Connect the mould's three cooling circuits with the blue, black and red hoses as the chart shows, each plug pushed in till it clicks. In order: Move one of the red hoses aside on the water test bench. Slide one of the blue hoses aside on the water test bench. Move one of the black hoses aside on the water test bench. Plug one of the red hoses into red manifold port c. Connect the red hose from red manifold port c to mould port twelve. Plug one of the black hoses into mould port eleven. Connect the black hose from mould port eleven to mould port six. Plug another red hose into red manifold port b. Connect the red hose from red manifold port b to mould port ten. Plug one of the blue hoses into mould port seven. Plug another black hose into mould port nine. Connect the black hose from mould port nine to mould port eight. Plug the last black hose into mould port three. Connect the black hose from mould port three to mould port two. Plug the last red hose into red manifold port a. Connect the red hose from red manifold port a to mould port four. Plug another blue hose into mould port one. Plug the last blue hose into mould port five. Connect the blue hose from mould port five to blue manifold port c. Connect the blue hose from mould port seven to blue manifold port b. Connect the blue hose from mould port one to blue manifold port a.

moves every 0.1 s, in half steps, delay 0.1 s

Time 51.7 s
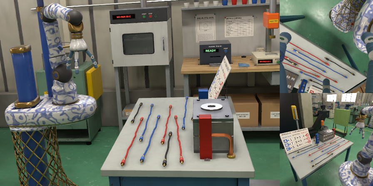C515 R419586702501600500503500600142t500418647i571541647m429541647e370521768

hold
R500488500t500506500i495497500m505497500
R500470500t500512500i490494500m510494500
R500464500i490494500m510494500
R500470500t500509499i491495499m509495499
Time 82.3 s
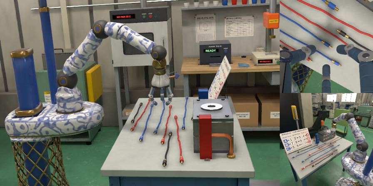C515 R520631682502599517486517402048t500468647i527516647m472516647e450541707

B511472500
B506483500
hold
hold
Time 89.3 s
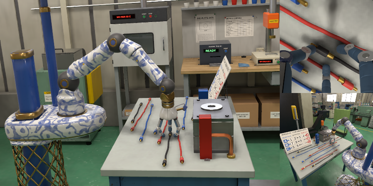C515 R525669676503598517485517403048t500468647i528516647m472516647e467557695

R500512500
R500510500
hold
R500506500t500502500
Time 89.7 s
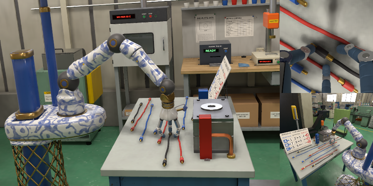C515 R525670676503598517485518403049t500466647i528516647m472516647e467558695

Rt500503500
Ri500501500
hold
Rt500504500
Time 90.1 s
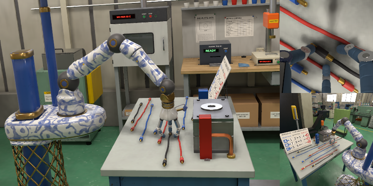C515 R525670676503598518485518403049t500467647i527516647m472516647e467558695

hold
R500508500
Rt500504499m500500499
hold
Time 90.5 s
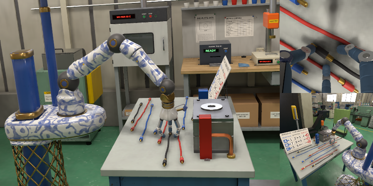C515 R525670676503598518485518403048t500467647i527516646m472516647e467558695

Ri501500500
hold
Rm500500501
hold
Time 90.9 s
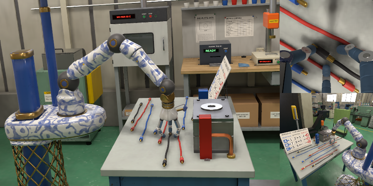C515 R525670676503598517485518403047t500468646i527516646m473516646e467558695

hold
R499506499501500501500t500501500i496498501m504498500
R499506499506500500500t500499500i491495500m508495500
R500506500507500499500i490495500m510494500
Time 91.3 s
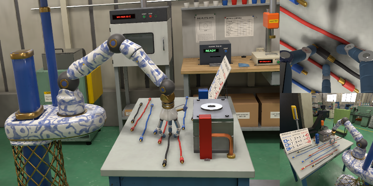C515 R525670676503598519485519403043t500469646i525514646m476514646e467558694

R500506500506498500500i490495500m510494500
R500506500506498500500i490495500m510495500
R500504500507500499500i491495500m509495500
R500504500507500499500t500504500i498499499m502499499
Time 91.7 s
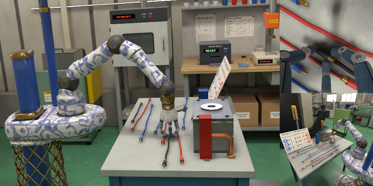C515 R525670676503597524486524404026t500468646i514508646m487507646e467559691

R499504501507500499500t500508499i496498497m504498497
R499504501506500500500t500511497i494497495m507497494
R499504499507500499500t500509497
R499502496511500498500t500510497i492495496m508495496
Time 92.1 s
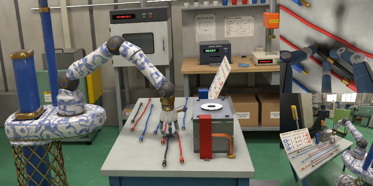C515 R525670676504596528486529405023t500471646i513508645m488507645e467560689

R499500496516500499500m507495497
R500498497523500498500
R499498496528500496500
R500498494533500494500
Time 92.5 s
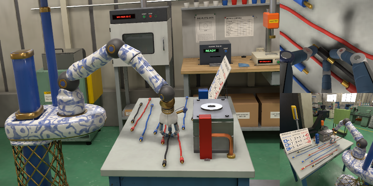C515 R525670675506590543487543411022t500471646i513508645m488508645e466563681

R500498494534500496500
R499500493536500494500
R497502494536500494500
R499502496536500494500
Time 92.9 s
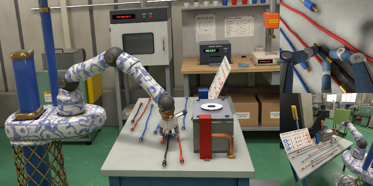C515 R525669675508576565489565425016t500478644i512506644m489505645e465573669

R500502497536500494500t500504499i492497497m508497496
R499500496536502494500
R499500496536502494500i492497497m509497496
R499500496530500494500
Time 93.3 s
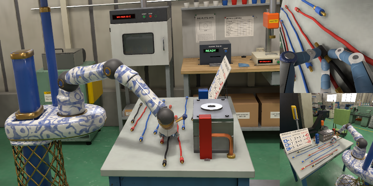C515 R525669674511556582492583445013t500480644i512505645m489504644e463586660

R499500496526500495500t500502499
R499498499520500498500i491497496
R500500500513500499500t500502500m509498496
hold
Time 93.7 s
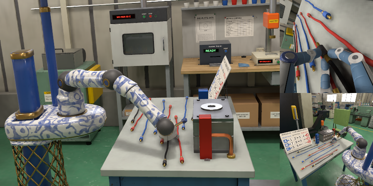C515 R525668674512544589494590457012t500481644i512505645m489503644e462595656

R500500500t500502500
R500498500501502499500i491497496m510497496
Rt500503499
R500500500500500500500i490496496
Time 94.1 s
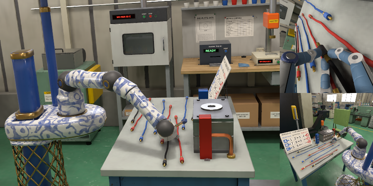C515 R525668674513542590494591458012t500481644i512505645m490503645e462595656

hold
hold
hold
Rt500503499m511497495
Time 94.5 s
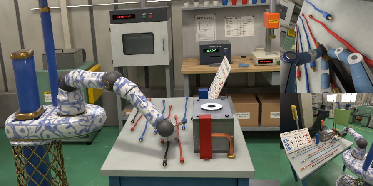C515 R525668674513543590494590458011t500482644i511505646m490503645e462595656

R500496500t500505498i487495493m513496493
R500478503t500511495i480490487m520492487
R501456507t500514494i476488484m524490484
R503440527494500500500t500514493i476488483
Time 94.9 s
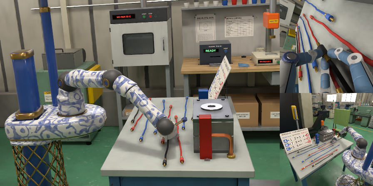C515 R525663674513543590494590458009t500484644i511504645m490502645e462591657

R508434550490500501500
R510428567487498501500
R512426573486498502500
R514426574487498504500t500512494m524490484
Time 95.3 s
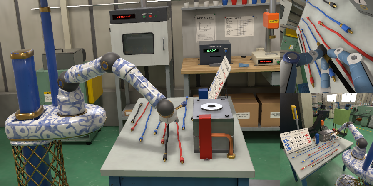C515 R527649688512551585493586450009t500484643i511504645m490502645e461570665

R514426577490498501500
R515430578493500501500
R514432580496500501500
R515434581
